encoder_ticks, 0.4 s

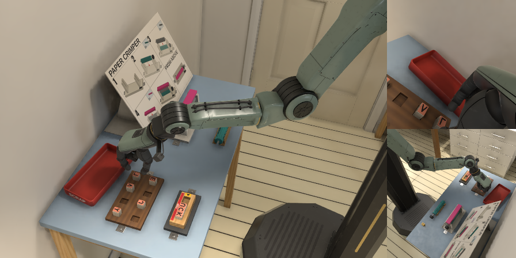R joints -44 22 74 -21 -65 36, 575 414 61, 0 0 -100, 98 21 0, 18, tips 20 31 149, 20 82 150, 8 53 90, -13 49 80. Torso joints 744. Camera 49 1020 992, 34 -63 -69, -87 -50 3
1544,2296,2887,1808,1313,2456,18,20,31,149,20,82,150,8,53,90,-13,49,80,744

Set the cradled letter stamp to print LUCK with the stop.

1543,2298,2836,1798,1360,2477,17,20,31,149,20,82,150,8,53,90,-13,49,79,744
